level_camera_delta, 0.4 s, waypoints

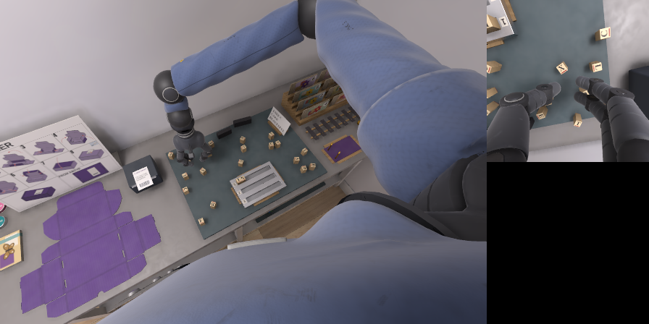R -195 796 460, 1 100 -1, -98 1 -20, 24, tips 0 -24 177, 15 23 178, -15 22 178. Head -19 60. Camera 897, 0 87 49, 100 0 0

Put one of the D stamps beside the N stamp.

R454504513502563501501t500500500i500500500m500500500 E500499
